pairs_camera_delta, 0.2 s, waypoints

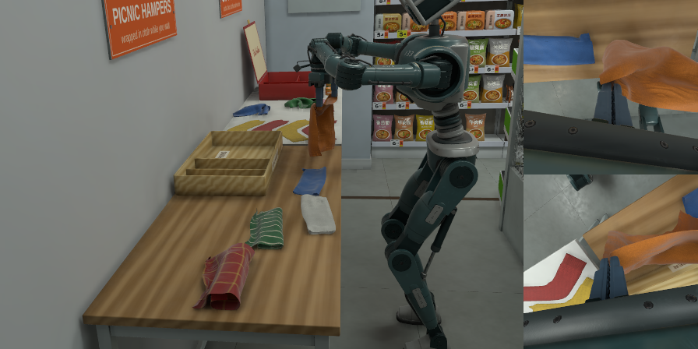R 293 -325 2236, 5 94 33, -43 32 -85, 2. L 218 -268 2088, 4 94 33, 43 -32 85, 2. Base. Camera 706, -4 -94 -34

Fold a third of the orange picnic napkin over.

R: position x=+21 y=-14 z=+8 rotation rx=-0.6 ry=-11.7 rz=-4.1 grip=-1 | L: position x=+58 y=-10 z=-5 rotation rx=-0.8 ry=-12.0 rz=-4.3 grip=-2 | base forward=+0 left=+0 turn_left=+0.0
